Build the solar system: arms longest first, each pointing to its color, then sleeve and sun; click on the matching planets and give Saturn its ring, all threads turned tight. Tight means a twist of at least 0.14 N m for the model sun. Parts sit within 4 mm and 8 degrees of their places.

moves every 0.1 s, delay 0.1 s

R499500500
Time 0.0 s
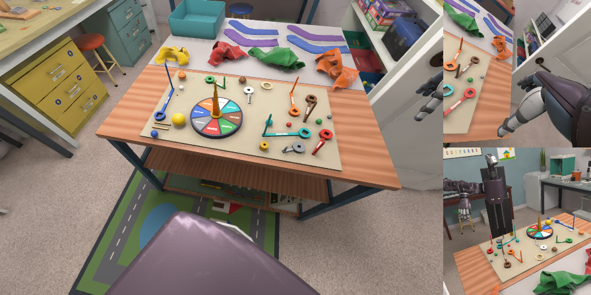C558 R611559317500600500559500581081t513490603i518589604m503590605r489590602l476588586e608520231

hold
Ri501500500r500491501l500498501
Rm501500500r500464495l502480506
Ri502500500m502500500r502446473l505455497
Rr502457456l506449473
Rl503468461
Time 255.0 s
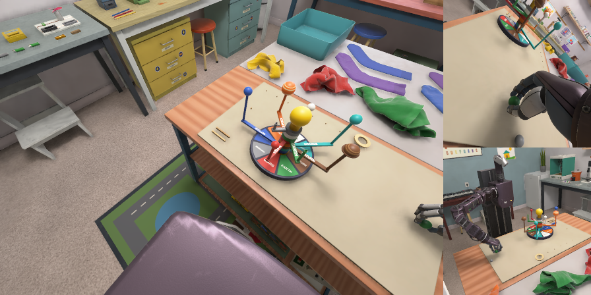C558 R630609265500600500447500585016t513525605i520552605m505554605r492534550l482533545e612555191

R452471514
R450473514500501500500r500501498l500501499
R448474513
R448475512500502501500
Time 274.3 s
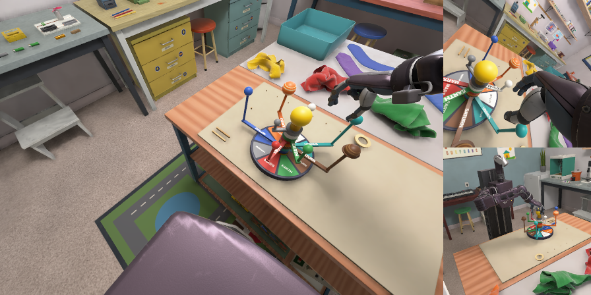C558 R581572323499600500471500596045t512511604i520568606m506568605r492534556l482533549e610543238

R545532507500516500500t500487500i500513500m500513500
R545533508500516499500
R544535509500516499500
R543536510500517499500m500502500
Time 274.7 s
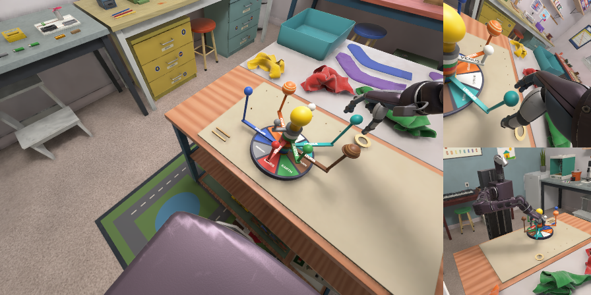C558 R600585326499600500493500600071t512498605i520581606m506581605r492534556l482533549e611549237

R541536511500517499500
R541536512500516499500
R540536513501515499500e492513515
R537535512501515500500e490512517
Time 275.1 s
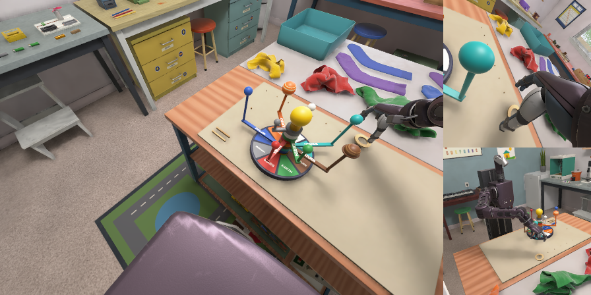C558 R617599330499600500516501599073t512496605i520582606m506582606r492534556l482533549e608555242

R528527509501512499500e492509518
R519519507500509499500
R509509504
hold
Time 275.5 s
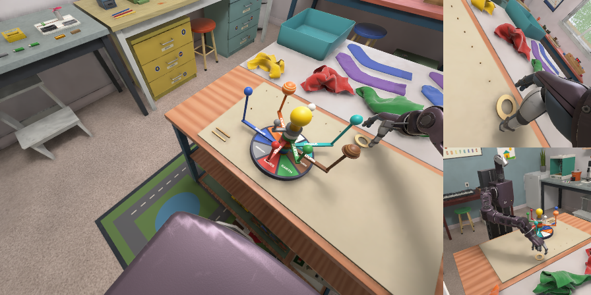C558 R628609333499600500531500595073t512496605i520582606m506582606r492534556l482533549e605559247

hold
hold
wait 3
R498499501
hold
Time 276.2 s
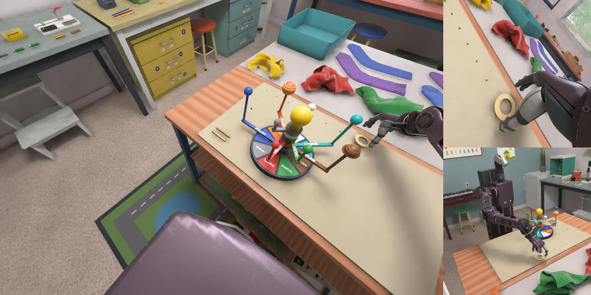C558 R628609334500600500531500595073t512496605i520582606m506582606r492534556l482533549e605559247

hold
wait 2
Rt500499500i498501500m499495499
Rt500497500i496503499m498477493
Rt500495499i494505498m499460476
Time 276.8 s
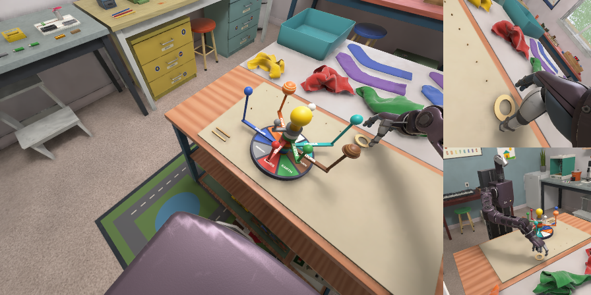C558 R628609334500600500531500595073t512496605i519583606m505579605r492534556l482533549e605558247

Rt500495499i494505498m500463462
Rm502479469
hold
Rt501499500m500498494
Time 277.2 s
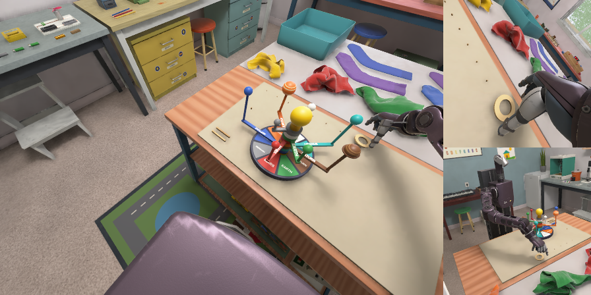C558 R628609334500600500531500595060t512490603i513589604m505537568r492534556l482533549e605558247

Rm500500495
hold
Rm500500498
hold
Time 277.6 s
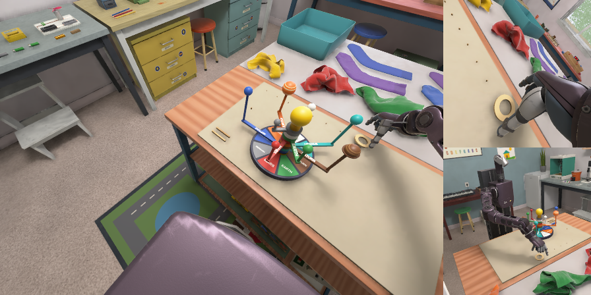C558 R628609334500600500531500595060t513490603i513589604m505537562r492534556l482533549e605558247

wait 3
R500509499t500504501i500493502
R500517498
R500520498t500506501
R499518499t500505501i500495501r500500499
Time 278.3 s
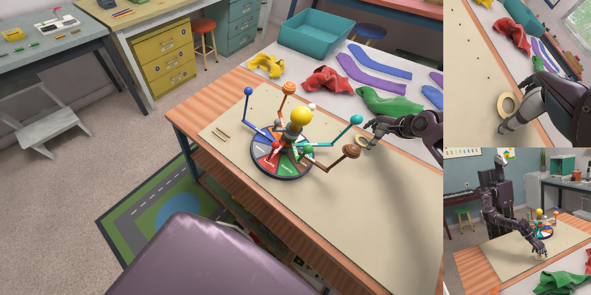C558 R629614333500600500531500595053t513494604i513582605m505537562r492534556l482533549e604561247

R499513499t499509502i500491501m500500498r500500498l501500499
R499508500t500503498i500496495m501500500r499500500l500500501
R499505500t500502496i500499494m500500501r500500501l500500501
R499506500500501500500t500500495i500500493m500500501r500500501
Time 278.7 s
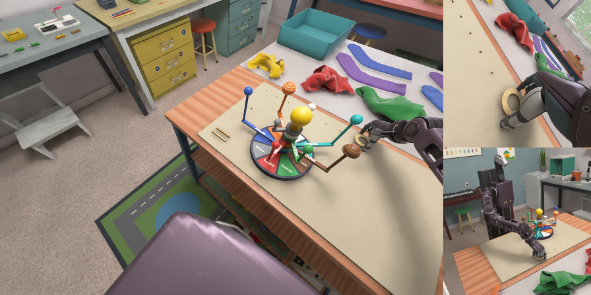C558 R629618333500600500531500595044t512499604i513576602m506536562r491534555l482533550e604563248

R499506500t500504494i500498494
R499506500t501507494i500496494
R499507501t501508493i500496494
R499506501t500507494i500496495
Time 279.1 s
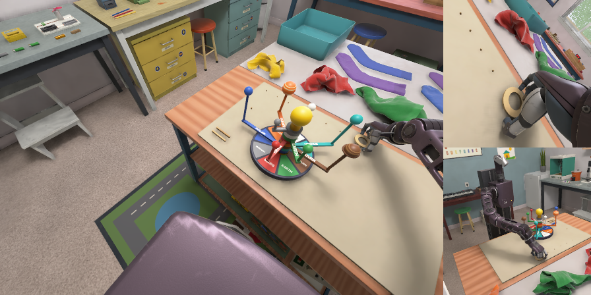C558 R629620333500600500532500595038t513504596i513572594m505537562r492534556l482533550e603564248

R498505501t500506495i500495497
Rt500502500i500498500
R499501500t500504502i500495500m500500499r500500499l501500499
R499499500t501507502i501491499m500500497r500500497l501500498
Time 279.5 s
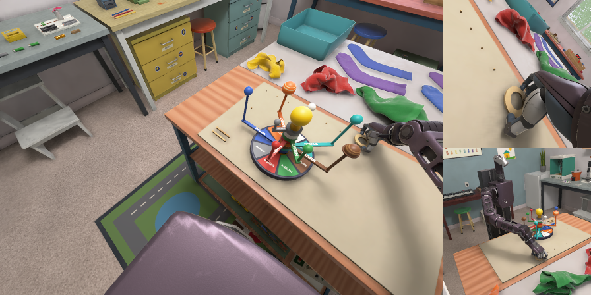C558 R629620333500600500531500595034t512507593i512571593m505537562r492534556l482533550e603564248

Rt501509501i501489499
R499500500t501510500i501490498m500500497l500500498
R499499500t501510499m500500497r500500498l500500498
R499499500r500500498
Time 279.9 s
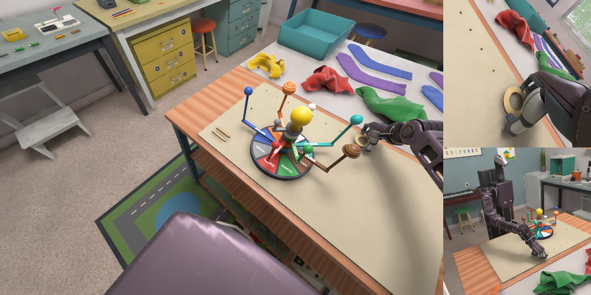C558 R629620333500600500532500595032t512508594i513569592m505537558r492534553l482533547e603564248

R499499500m500500497r500500498l501500498
R499499500
Rm500500498r500500498l500500498
R499498500t500510497i501491497m500500498r500500498
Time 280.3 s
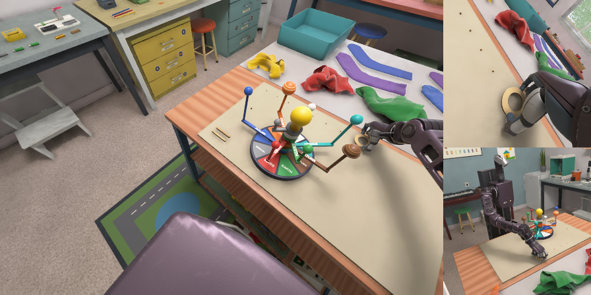C558 R629619333500600500532500595032t513508594i513568592m505537555r492534551l483533545e603564248

R499497500
R499497500i501492498m500501498r500501498l500501499
hold
hold
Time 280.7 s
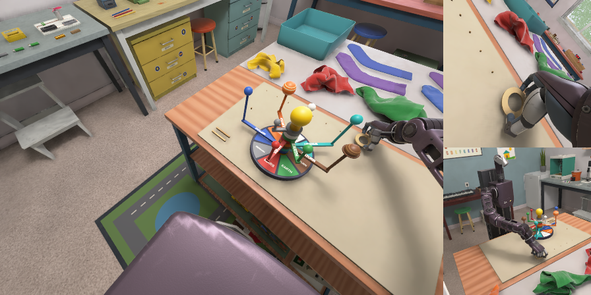C558 R629618333500600500532500595032t512507593i513567591m505538553r492534548l482534544e603563248

hold
R498488499
R495476497t501511498r499501499l500501499
R487462490500498499500
R479457482500497498500e517474473
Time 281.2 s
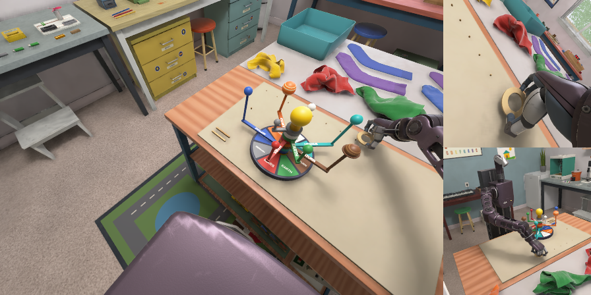C558 R628612332500600500531500595033t512507593i513567591m505538553r492535548l482535543e606559244

R472454476499497498500e517470469
R468455473499497499500
R466457473499497499500
R467456473499497499500
